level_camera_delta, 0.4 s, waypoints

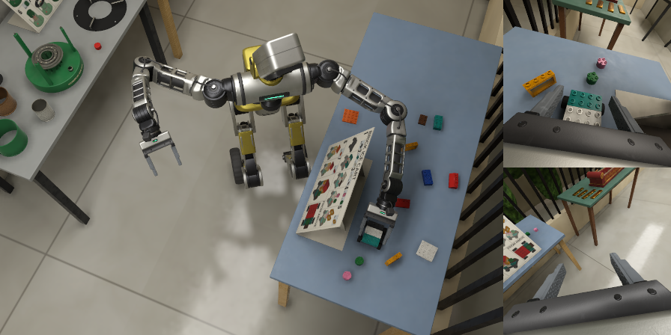R -373 1605 745, 35 57 -74, -90 0 -43, 82. L 381 1844 548, -32 58 -75, -92 0 39, 84. Base. Camera 1914, -4 91 42, 100 4 0

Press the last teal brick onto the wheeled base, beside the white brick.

R500500500 L566365505501496500500 B500500500
